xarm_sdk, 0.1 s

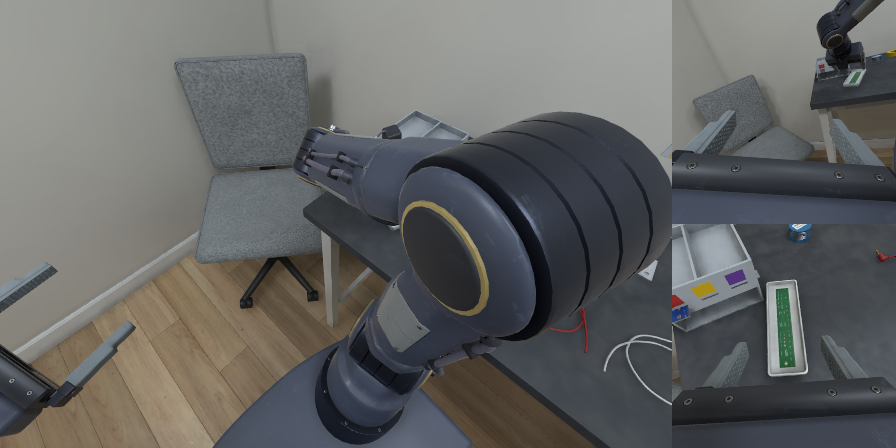R 241 -417 876, -22 -69 -69, -95 30 0, 85. L 336 81 971, 33 -94 -8, -88 -28 -37, 110. Camera 26 -50 1307, 45 -41 -79, -68 -74 0
right.set_servo_cartesian([240.5, -416.6, 876.2, 179.8, -46.4, -107.2])
right.set_gripper_position(653)
left.set_servo_cartesian([335.8, 80.8, 970.9, -101.8, -67.8, -149.6])
left.set_gripper_position(850)

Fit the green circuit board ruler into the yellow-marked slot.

right.set_servo_cartesian([240.2, -415.8, 866.6, 180.0, -47.4, -107.3])
right.set_gripper_position(400)
left.set_servo_cartesian([336.0, 80.9, 970.7, -101.7, -67.7, -149.6])
